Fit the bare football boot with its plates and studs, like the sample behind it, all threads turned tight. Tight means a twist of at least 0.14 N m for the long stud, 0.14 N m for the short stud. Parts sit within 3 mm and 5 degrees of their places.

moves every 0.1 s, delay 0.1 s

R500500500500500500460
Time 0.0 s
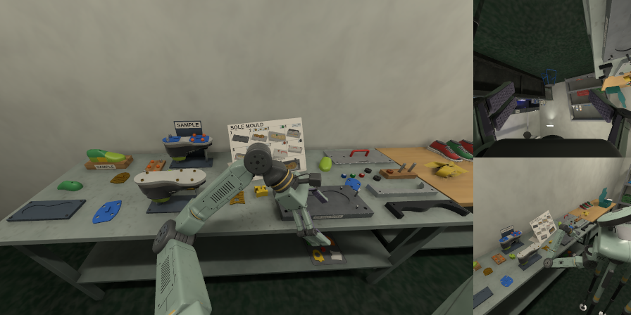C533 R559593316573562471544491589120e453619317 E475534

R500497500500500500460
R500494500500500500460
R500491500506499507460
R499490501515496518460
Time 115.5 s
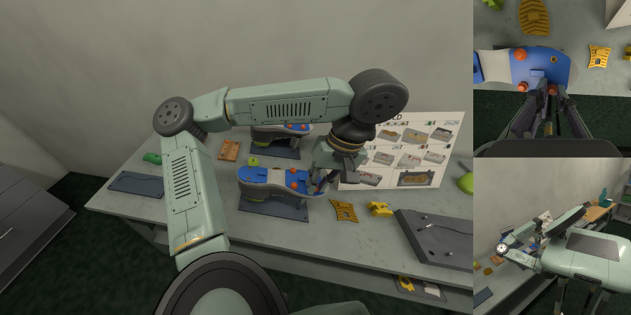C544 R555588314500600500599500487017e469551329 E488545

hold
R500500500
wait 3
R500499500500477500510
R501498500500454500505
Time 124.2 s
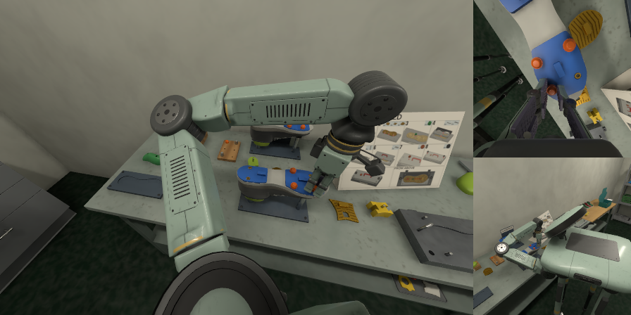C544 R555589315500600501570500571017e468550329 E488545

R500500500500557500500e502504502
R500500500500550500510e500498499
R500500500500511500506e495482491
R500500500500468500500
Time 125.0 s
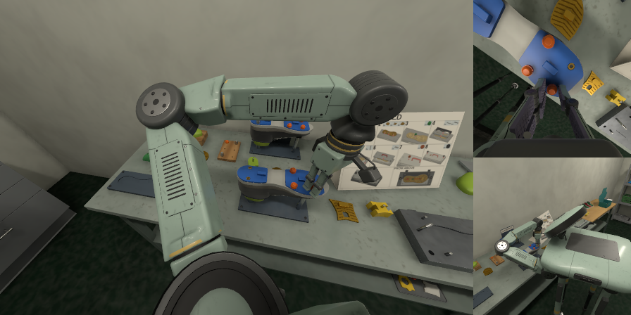C544 R555589315500600500582500557023e466541325 E488545

R500500500500442500500e500502501
R500500500500451500477e501504502
R500500500500489500500
R500500500500531500500
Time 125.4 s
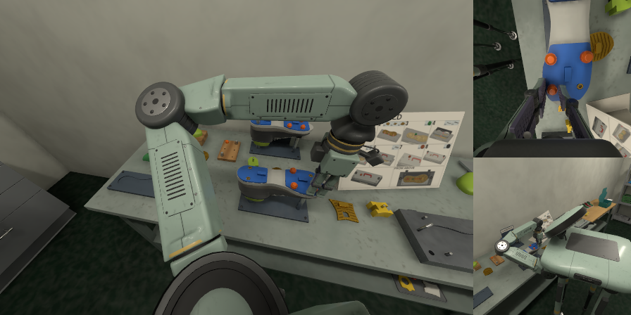C544 R555589315500600500514500599022e467543326 E488545

R500500500500553500500
R500500499500557500500e505516508
R500500499500559500500e500500500
R500500499500557500500e500500500
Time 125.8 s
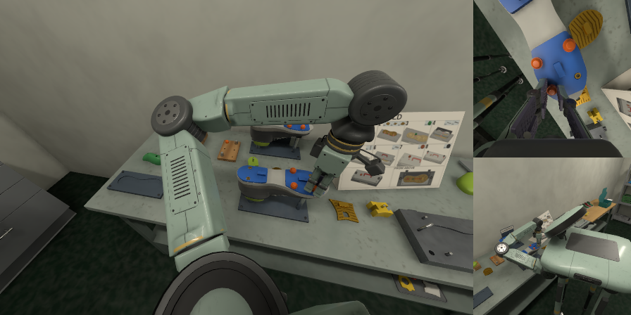C544 R555589315500600500578500563017e468549329 E488545

R500500500500557500500e501502501
R500500500499550500510e501500500
R500500500500510500506
R500500500500468500500
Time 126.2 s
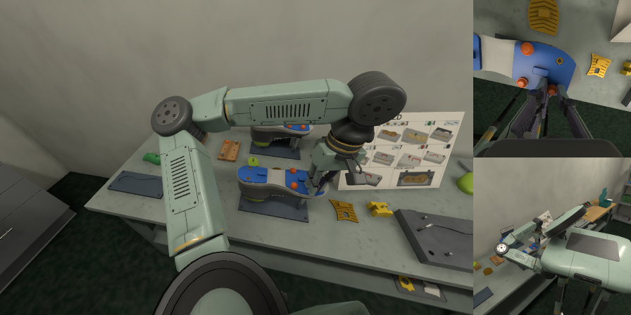C544 R555589315500600500600500499018e468550329 E488545

R500500499500447500500
R500500500500442500500e495481490
R500499500500442500500e499494497
R500500501500443500500e500500500
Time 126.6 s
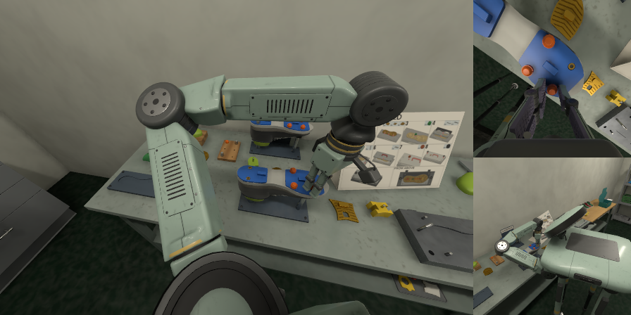C544 R555589315500600500582500557023e466541325 E488545

R500500500500442500500e500500500
R500500500500451500477e499501500
R500500500500489500500
R500500500500531500500
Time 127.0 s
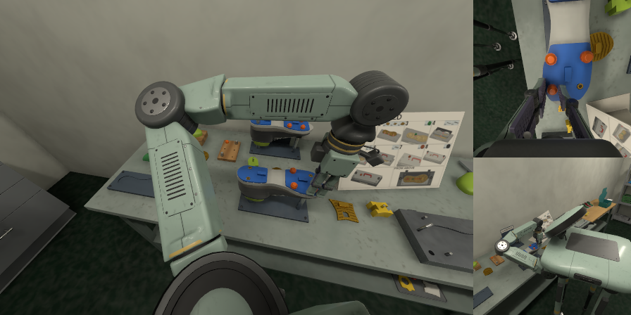C544 R555589315500600500514500599021e467542325 E488545

R500500500500553500500
R500500499500557500500e505518509
R500500499499557500500e501504502
R500500499499558500500e501504502
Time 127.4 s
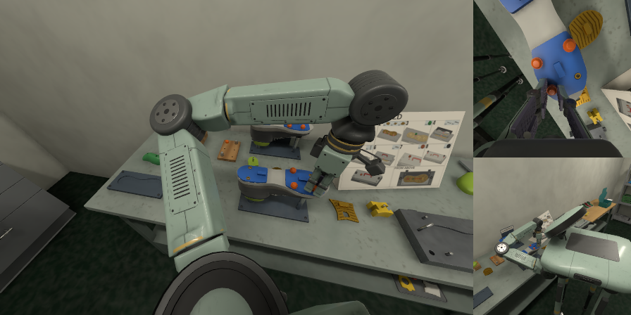C544 R555589315500600501578500563017e468549329 E488545

R500500499500557500500e500502501
R500500499500550500510e499496498
R500500500500511500506e495484492
R500500500500469500500
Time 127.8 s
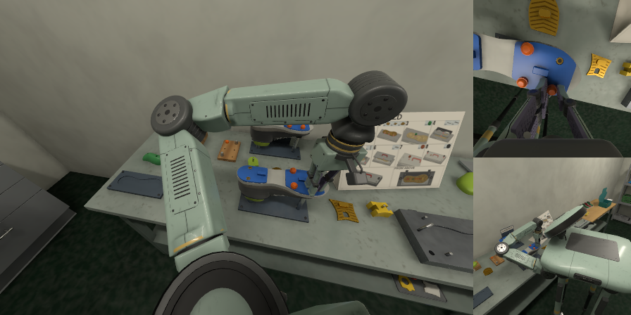C544 R555589315500600500600500496019e468547328 E488545

R500499500500447500500
R500500500500443500500e496485492
R500500500500442500500e500501501
R500500500500443500500e499502501
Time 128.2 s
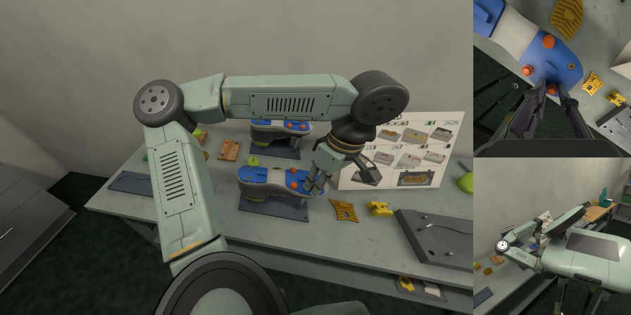C544 R555589315500600500576500565023e466541325 E488545

R500500500500443500500e499498499
R500500500500450500477e500505503
R500500500500488500500e504518510
R500500500500531500500
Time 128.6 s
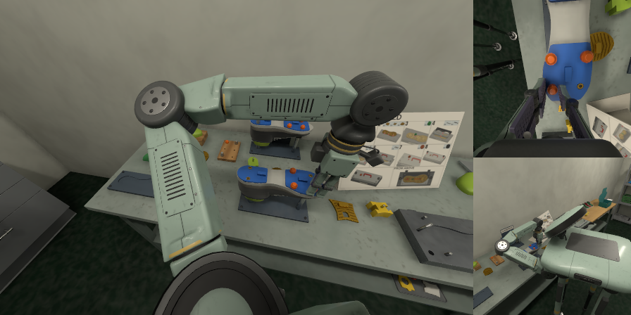C544 R555589315500600500517500599022e466542325 E488545

R500500499500553500500e506520510
R500500499500558500500e504513506
R500500499500559500500e501504502
R500500499499558500500e499498499
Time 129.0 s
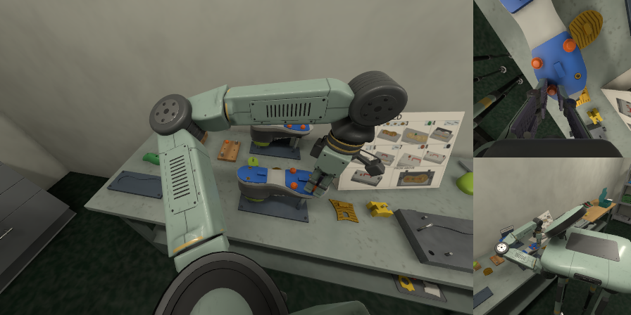C544 R555589315500600501570500571017e468549329 E488545

R500500499499558500500e500501500
R500500500499554500500e499498499
R500500500499534500500
R500500500500513500500e499496498
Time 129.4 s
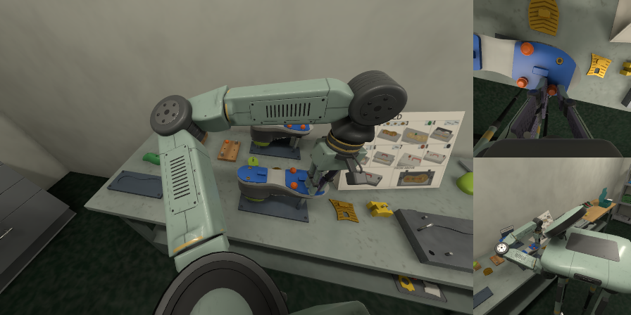C544 R555589315500600500600500491017e468549329 E488545

hold
hold
R500500500500477500510
R500500500500454500506
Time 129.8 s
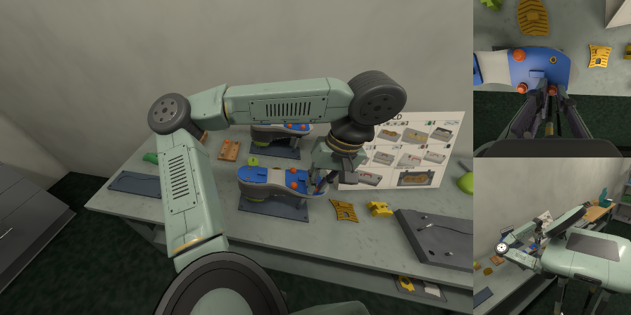C544 R555589315500600500599500486017e468548328 E488545

R500500500500443500500e495479489
R500499500500443500500e498491495
R500500500500443500500e500498499
R500500500500444500500e500500500
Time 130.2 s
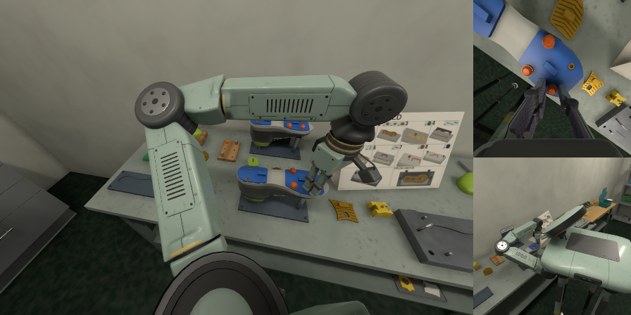C544 R555589315500600500576500565023e466541325 E488545

R500500500500442500500e500499499
R500500500500449500477e501503502
R500500500500490500500
R500500500500532500500
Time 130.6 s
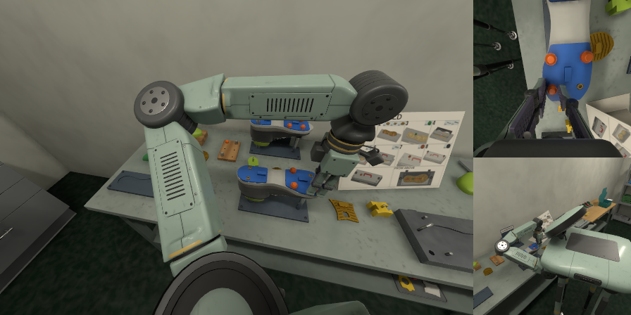C544 R555589315500600500514500599019e466543326 E488545

R500500499500554500500
R500500499500558500500e505517508
R500500500500559500500e501505502
R500500500500557500500e500498499
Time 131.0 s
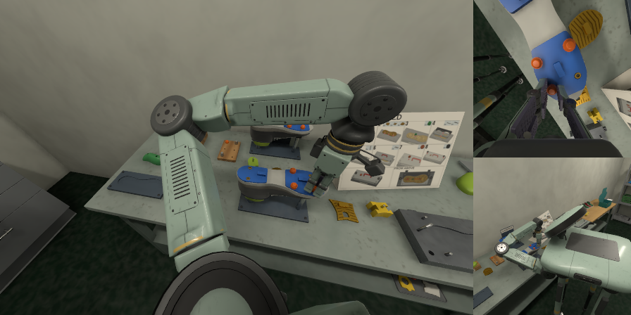C544 R555589315500600500570500571017e468550329 E488545

R500500500500556500500e500498499
R500500500500550500510e500498499
R500500500500511500506
R500500500500469500500
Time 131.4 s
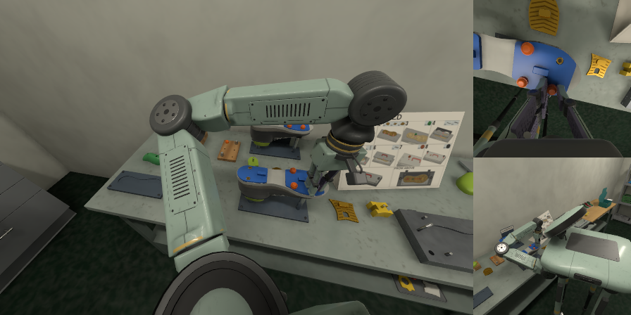C544 R555589315500600500600500499017e468549329 E488545

R500500500500446500500
R500500500500443500500e496483491
R500500500500444500500e499495497
R500500500499443500500e500500500
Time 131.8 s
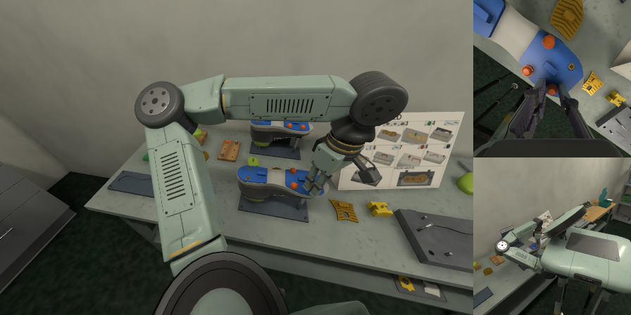C544 R555589315500600500576500565023e466541325 E488545

R500500500500443500500e499500500
R500500500500451500477e501508504
R500500500500490500500e504520511
R500500501500532500500
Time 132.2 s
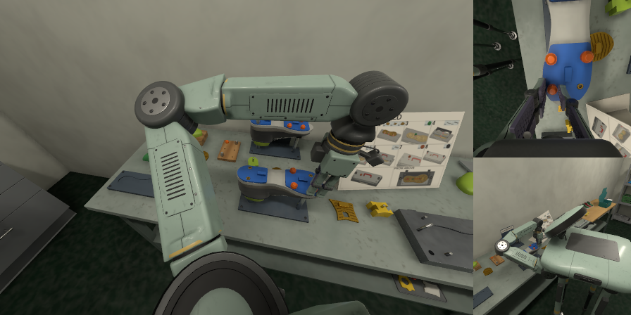C544 R555589315500600500517500599021e466542325 E488545

R500500499500553500500e506520510
R500500499500557500500e502509504
R500500500500558500500e500500500
R500500500500557500500e499500500
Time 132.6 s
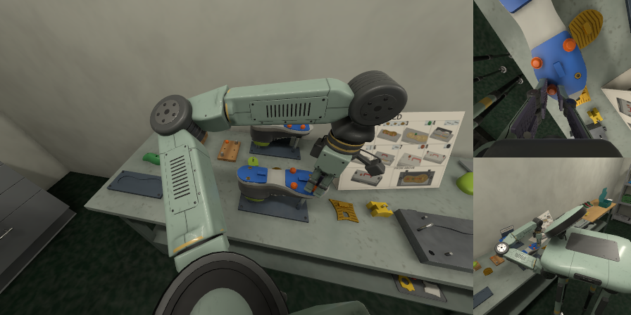C544 R555589315500600500570500571017e468549329 E488545

R500500500500557500500e501504502
R500500500500550500510e499498499
R500500500500511500506e495482491
R500499500500469500500
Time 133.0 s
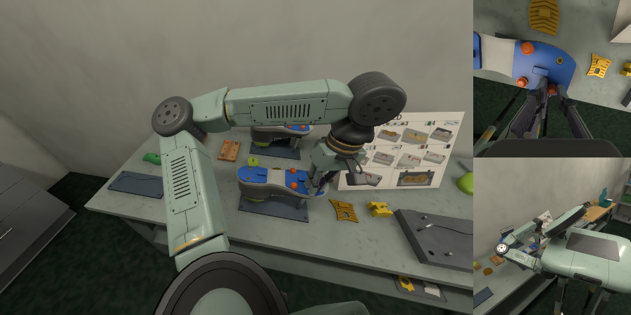C544 R555589315500600500600500496020e468547328 E488545

R500499500500447500500e495479489
R500500500500444500500e497487493
R500501500500443500500e499496498
R500500500500443500500e499502501
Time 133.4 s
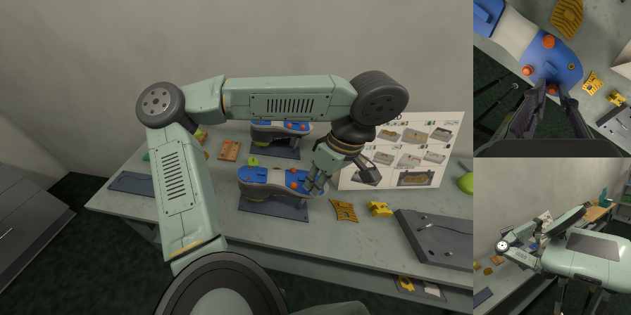C544 R555589315500600500576500565023e466540324 E488545

R500500500500443500500e499502501
R500500500500451500477e500505503
R500500500500490500500
R500500500500532500500
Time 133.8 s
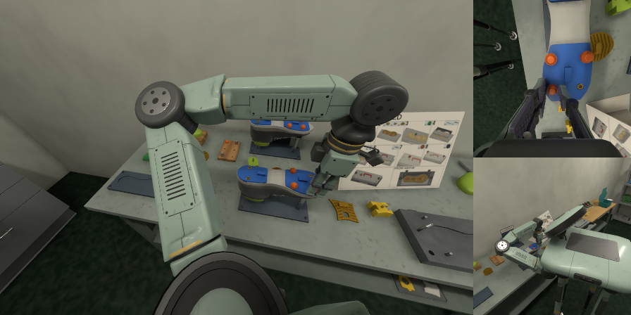C544 R555589315500600500514500599021e467543326 E488545

R500500500500554500500
R500500499500557500500e504515507
R500500499499558500500e500500500
R500500499499557500500e499498499
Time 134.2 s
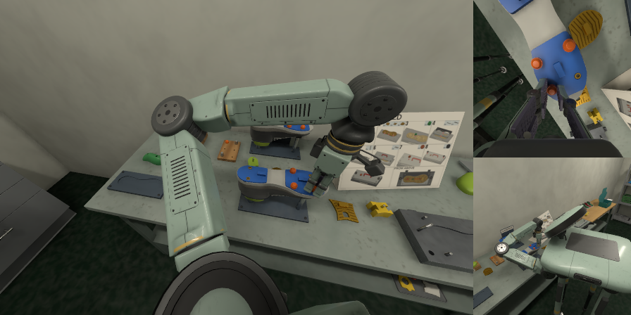C544 R555589315500600501578500563017e468549329 E488545

R500500499500557500500e500502501
R500500499500550500510e501502501
R500500499500511500506e497490495
R500500500500469500500
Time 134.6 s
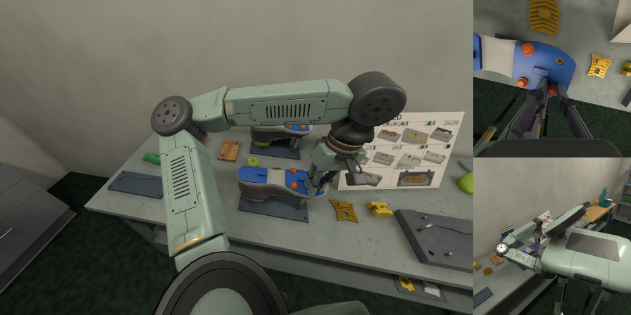C544 R555589315500600500600500497018e468548328 E488545

R500499500500448500500
R500500500500442500500e496483491
R500500500500442500500e498496498
R500500501500443499500e499501500
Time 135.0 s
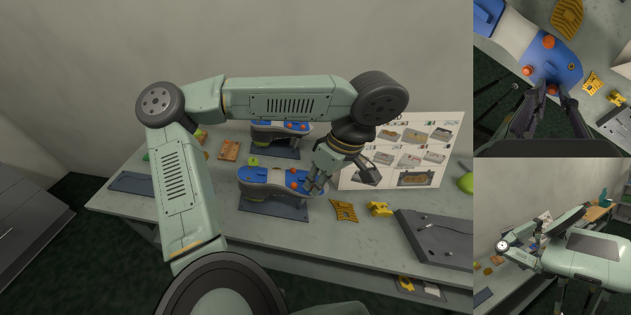C544 R555589315500600501582500557023e466541325 E488545

R500500501500443500500e499500500
R500500500500450500477e500500500
R500500500500490500500
R500500500500532500500
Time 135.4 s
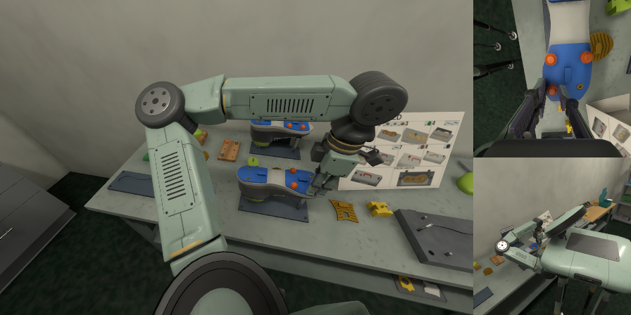C544 R555589315500600500517500599022e466541325 E488545

R500500499500553500500
R500500499500557500500e505519509
R500500499499558500500e501505502
R500500500499558500500e501503501
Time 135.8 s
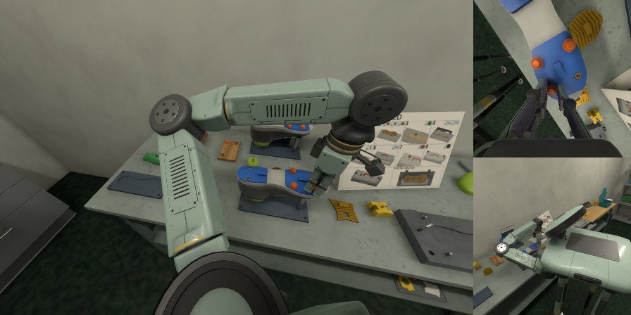C544 R555589315500600501577500564017e468549329 E488545

R500500500500558500500e500500500
R500500500500552500500e502506503
R500500500500534500500
R500500500500514500500
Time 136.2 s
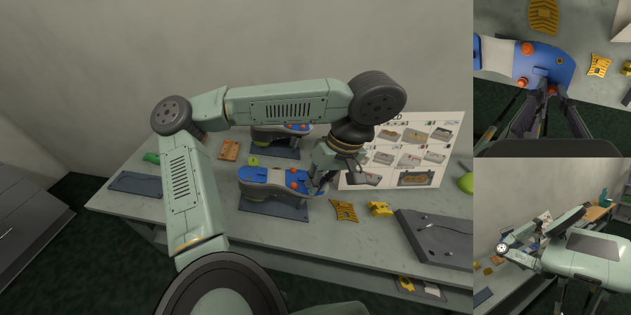C544 R555589315500600500600500498017e469551329 E488545

hold
hold
R500500500500476500510
R500500500500453500506
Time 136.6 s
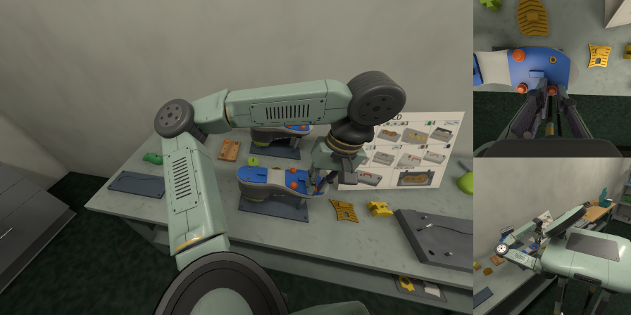C544 R555589315500600500599500489017e468550329 E488545

R500500499500443500500
R500499500500442500500e494477488
R500500500500442500500e497488494
R500500500500442500500e499497498
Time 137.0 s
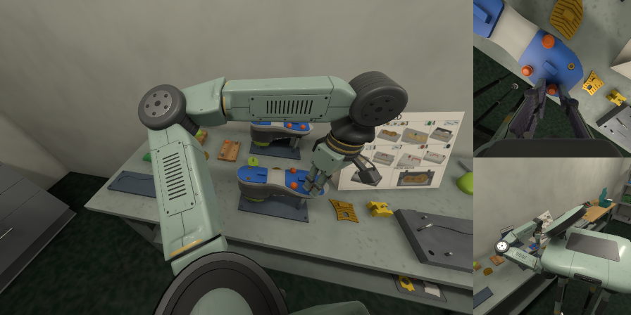C544 R555589315500600500576500565023e466541325 E488545

R500500500500442500500e499500500
R500500501500450500477e499499499
R500500500500490500500
R500500500500531500500
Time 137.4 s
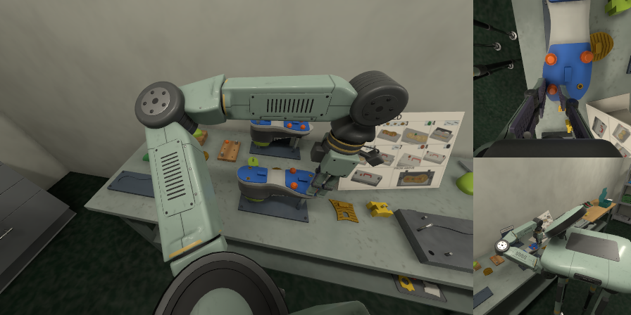C544 R555589315500600500514500599020e466542325 E488545

R500500499499553500500
R500500499500558500500e505518509
R500500499500558500500e503510505
R500499499500557500500e501504502
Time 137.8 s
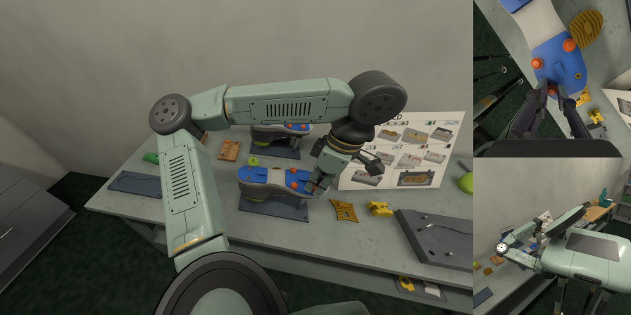C544 R555589315500600500570500571017e468549328 E488545

R500499499499558500500e500502501
R500499499499550500510e500500500
R500499500499511500506
R500499500500469500500
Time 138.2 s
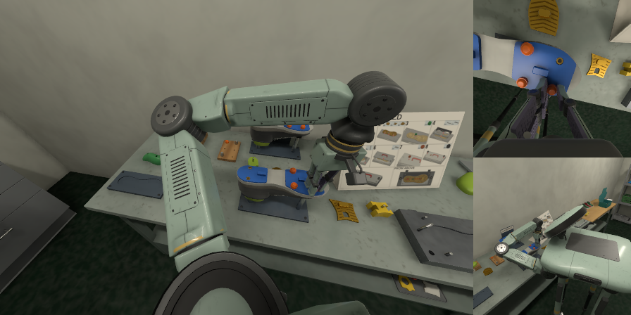C544 R555589315500600500600500499017e468550329 E488545

R500500500500447500500
R500500500500443500500e496483491
R500500500500441500500e498490494
R500500500500443500500e499496498
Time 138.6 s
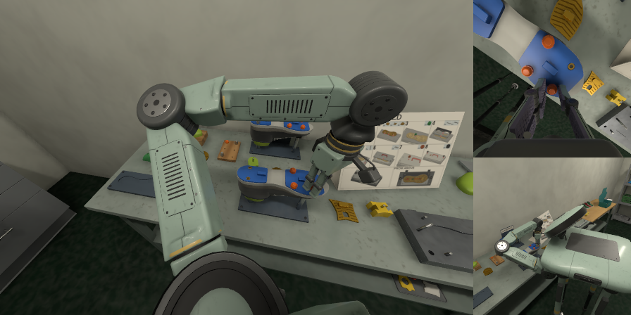C544 R555589315500600500576500565023e466541325 E488545

R500500500500443500500e500502501
R500500500500451500477e500505503
R500501500500489500500
R500500500500531500500e506524513
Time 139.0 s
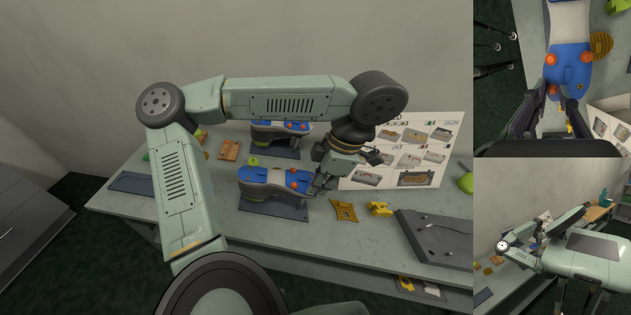C544 R555589315500600500514500599020e467543326 E488545

R500500499500553500500e508528514
R500500499499558500500e504515507
R500500499500558500500e500500500
R500500500500557500500e500500500
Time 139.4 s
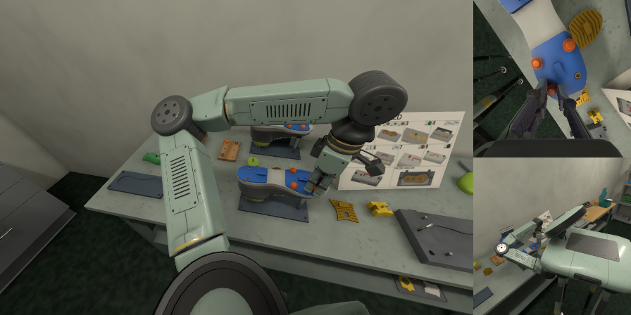C544 R555589315500600500578500563017e468549329 E488545

R500500500500557500500e501502501
R500500500500550500510e500501500
R500500500500510500505e497488494
R500500500500469500500
